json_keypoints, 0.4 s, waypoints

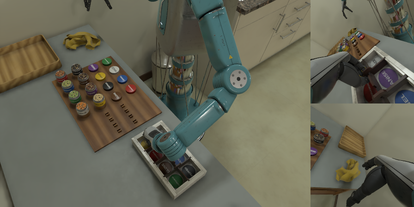R 429 -228 209, 0 0 -100, 100 0 0, 96, tips 15 -12 123, 21 106 124, 4 106 125. L 221 521 43, 2 -6 -100, -50 87 -6, 14, tips 15 -32 125, 21 -61 126, 4 -61 125. Base. Camera 266 938 841, -7 -61 -79, -99 12 0
{"right": {"points": [428.7, -228.0, 329.5, 370.6, -228.0, 209.5, 486.6, -228.0, 209.5], "thumb": [15.0, -12.0, 123.1], "index": [21.2, 105.6, 124.3], "middle": [4.0, 106.3, 125.3]}, "left": {"points": [219.1, 527.5, 162.6, 213.1, 535.6, 41.8, 229.9, 506.2, 43.7], "thumb": [15.1, -32.1, 124.8], "index": [20.9, -61.4, 125.9], "middle": [4.3, -60.8, 124.9]}, "base": [0.0, 0.0, 0.000]}

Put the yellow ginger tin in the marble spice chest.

{"left": {"points": [219.2, 527.6, 176.5, 211.7, 538.1, 55.6, 231.3, 503.8, 57.9], "thumb": [15.1, -28.1, 123.8], "index": [20.9, -65.4, 124.9], "middle": [4.3, -65.8, 124.9]}, "base": [-0.2, 0.1, 0.000]}
